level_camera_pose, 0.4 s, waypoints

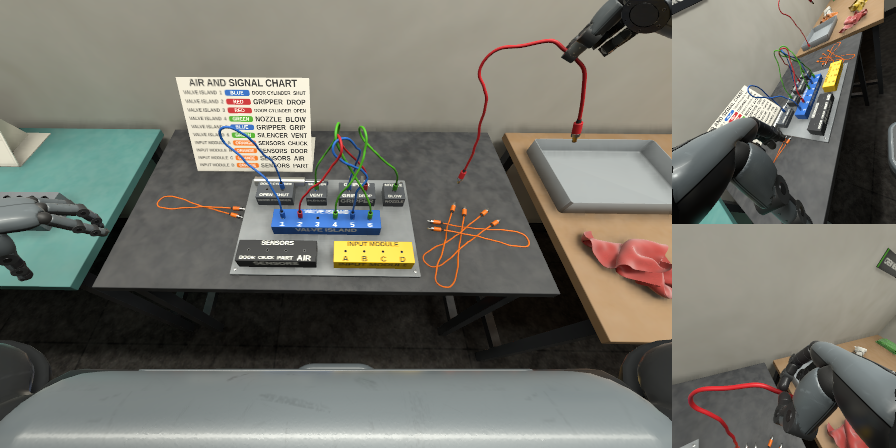R 404 228 494, -23 94 27, 74 -1 67, 0, tips 18 36 108, 24 52 110, 6 45 63, -14 43 56. L -473 408 210, -1 100 0, -65 -1 -76, 96, tips 17 13 122, 29 -106 123, 6 -107 124, -18 -107 121. Base. Head 0 57. Camera 714, 0 84 54, 100 0 0
R601557373477594527574499567000t500500500i500500500m500500500r500500500 L382602303499600500435499424096t500500500i500500500m500500500r500500500 B500500500 E500500

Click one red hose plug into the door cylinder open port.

Rt501507496i499493496r500499501 Lt500499500
